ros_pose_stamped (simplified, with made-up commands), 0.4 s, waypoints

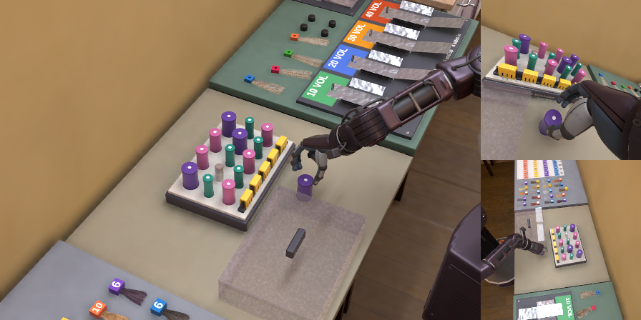R 503 -87 73, 2 26 -97, 100 -8 0, 43, tips 13 12 105, 20 67 105, 5 67 105, -8 34 55, -18 33 50. Base. Camera -85 672 1049, 52 -49 -70, -69 -72 -1
pose: {position: {x: 0.5034, y: -0.0873, z: 0.0731}, orientation: {x: -0.730, y: -0.671, z: -0.096, w: 0.088}}
gripper: {position: 0.0430}
thumb: {thumb_x: 0.0130, thumb_y: 0.0115, thumb_z: 0.1047}
index: {index_x: 0.0200, index_y: 0.0672, index_z: 0.1050}
middle: {middle_x: 0.0054, middle_y: 0.0670, middle_z: 0.1053}
ring: {ring_x: -0.0083, ring_y: 0.0339, ring_z: 0.0554}
little: {little_x: -0.0179, little_y: 0.0327, little_z: 0.0500}
base: {forward: 0.0000, left: 0.0000, turn_left: 0.000}

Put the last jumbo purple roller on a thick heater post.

pose: {position: {x: 0.5035, y: -0.0873, z: 0.0593}, orientation: {x: -0.730, y: -0.671, z: -0.096, w: 0.088}}
thumb: {thumb_x: 0.0131, thumb_y: 0.0115, thumb_z: 0.1047}
index: {index_x: 0.0200, index_y: 0.0673, index_z: 0.1049}
middle: {middle_x: 0.0054, middle_y: 0.0668, middle_z: 0.1052}
ring: {ring_x: -0.0083, ring_y: 0.0340, ring_z: 0.0555}
little: {little_x: -0.0175, little_y: 0.0325, little_z: 0.0492}
base: {forward: 0.0000, left: -0.0001, turn_left: 0.000}
